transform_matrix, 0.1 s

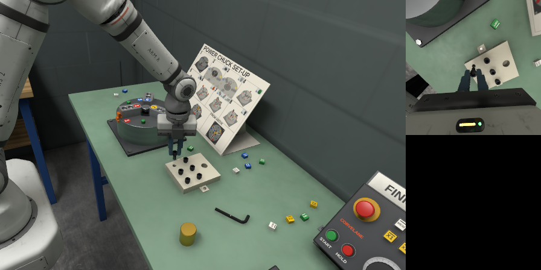R 527 -25 943, 1 0 -100, 87 -49 0, 15. Base. Camera 146 -556 1474, 55 60 -58, 79 -61 12
matrix: 0.489 0.872 0.005 0.527 0.872 -0.489 0.000 -0.025 0.003 0.004 -1.000 0.943; gripper: 0.015
base: 0.000 0.000 0.000

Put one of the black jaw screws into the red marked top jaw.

matrix: 0.187 0.982 0.005 0.524 0.982 -0.187 0.002 -0.004 0.003 0.004 -1.000 0.989; gripper: 0.000
